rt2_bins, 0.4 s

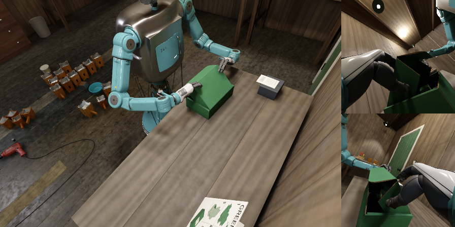R 422 -123 971, -2 72 -70, 40 64 65, 72, tips 15 3 125, 21 90 125, 4 90 125. L 447 113 946, 12 -91 -39, -17 37 -91, 64, tips 15 -8 125, 21 -86 126, 4 -87 126. Base. Camera 910 -765 1804, -46 42 -79, 75 66 -9

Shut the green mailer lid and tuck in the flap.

0 127 128 130 105 176 110 56 128 127 128 128 128 128 128 129 128 128 128 128 128 128 128 87 128 128 127 129 129 127 128 128 128 128 128 128
